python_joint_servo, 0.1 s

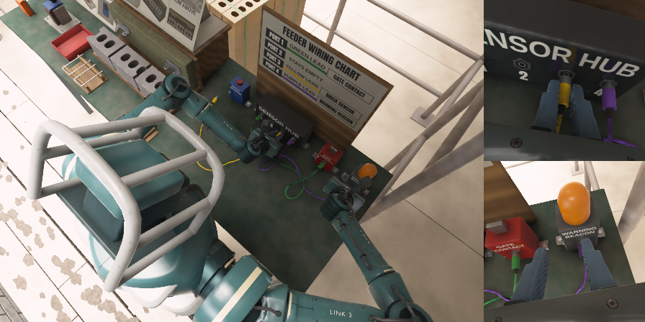R joints 99 61 -123 119 27 -52 -91, 529 -264 163, 75 1 -66, 1 -100 0, 38. L joints 75 17 -115 93 11 -69 -70, 563 47 59, 83 0 -56, 0 -100 0, 13. Torso joints 480. Base. Camera 57 -216 1071, 30 26 -92, 66 -75 0
right.servo_j([1.735, 1.058, -2.138, 2.084, 0.468, -0.902, -1.592])
right.gripper.move(0.038)
left.servo_j([1.313, 0.305, -2.003, 1.618, 0.195, -1.211, -1.222])
left.gripper.move(0.013)
torso.move(0.480)
base.move(0.000, 0.000, 0.000)

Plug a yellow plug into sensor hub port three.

right.servo_j([1.734, 1.056, -2.138, 2.079, 0.470, -0.899, -1.593])
left.servo_j([1.314, 0.300, -2.000, 1.587, 0.199, -1.185, -1.230])
left.gripper.move(0.000)
